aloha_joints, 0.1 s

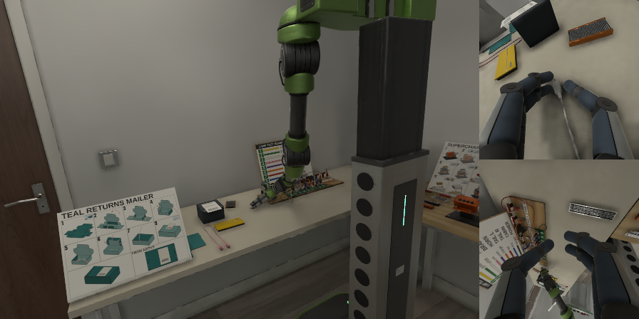R joints 67 5 102 61 -99 122, 363 -516 237, 24 32 -92, -94 -17 -31, 16, tips 0 -17 145, 12 16 147, -12 16 147. L joints -27 9 49 115 46 7, 517 212 18, 22 86 -47, 80 -43 -42, 16, tips 0 16 144, 12 -17 147, -12 -17 147. Torso joints 765. Base. Camera -649 822 604, 88 -41 -23, -44 -89 -9
[-0.470, 0.164, 0.858, 2.014, 0.797, 0.123, 0.12, 0.000, 0.016, 0.144, 0.012, -0.017, 0.147, -0.012, -0.017, 0.147, 1.166, 0.091, 1.775, 1.066, -1.731, 2.123, 0.12, 0.000, -0.017, 0.145, 0.012, 0.016, 0.147, -0.012, 0.016, 0.147, 0.765, 0.000, 0.000, 0.000]

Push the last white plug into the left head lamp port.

[-0.469, 0.165, 0.851, 2.021, 0.793, 0.122, 0.03, 0.000, 0.008, 0.144, 0.012, -0.017, 0.147, -0.012, 0.002, 0.139, 1.165, 0.091, 1.777, 1.066, -1.731, 2.125, 0.12, 0.000, -0.017, 0.145, 0.012, 0.016, 0.147, -0.012, 0.017, 0.147, 0.764, 0.000, 0.000, 0.000]
